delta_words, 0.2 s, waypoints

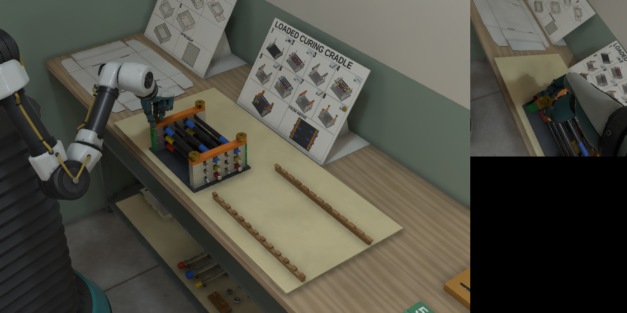R -231 1018 1566, 0 100 1, 34 -1 94, 20, tips 11 29 124, 23 65 125, 6 63 125, -10 43 56, -22 42 51. Base. Camera 1138, 0 59 81, 100 0 0

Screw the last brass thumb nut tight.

R left 1 cw 2 close 15t516542479i497478491m499482492r500500500l500500500 B500500500
